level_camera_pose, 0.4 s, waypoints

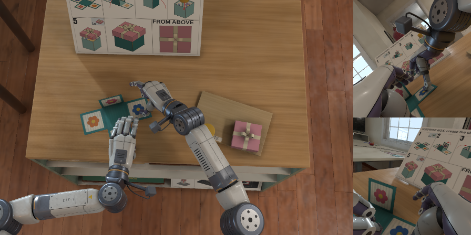R -118 1274 439, -59 80 12, -32 -37 87, 52, tips 17 2 121, 15 95 126, 6 44 74, -10 40 66, -21 39 60. L -125 1258 314, 11 76 64, -8 64 -76, 81, tips 15 0 125, 21 -96 126, 4 -96 126, -13 -96 121, -28 -96 106. Base. Camera 2023, 1 96 28, 100 -1 0
R471819360441580512468463587052t500500500i500500500m500500500r500500500l500500500 L469815328511576564492564424081t500500500i500500500m500500500r500500500l500500500 B500500500

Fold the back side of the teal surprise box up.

R470824360441580513468462587066t494487498r500500499 L468816332511577563492564424083t500501500l500500499
